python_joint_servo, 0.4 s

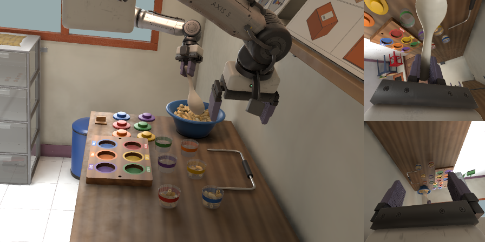R joints 46 113 -70 123 113 -60 -84, 255 -506 472, 2 31 -95, -100 7 0, 94. L joints 10 56 -27 105 90 -80 64, 378 312 296, -15 -56 -81, 68 -66 33, 18. Torso joints 630. Base. Camera -78 -1245 775, 26 88 -39, 96 -23 13
right.servo_j([0.803, 1.980, -1.221, 2.145, 1.969, -1.051, -1.460])
right.gripper.move(0.094)
left.servo_j([0.181, 0.980, -0.476, 1.837, 1.563, -1.392, 1.112])
left.gripper.move(0.018)
torso.move(0.630)
base.move(0.000, 0.000, 0.000)

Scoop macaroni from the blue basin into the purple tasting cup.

left.servo_j([0.435, 0.900, -0.591, 1.588, 1.546, -1.677, 1.315])
left.gripper.move(0.000)
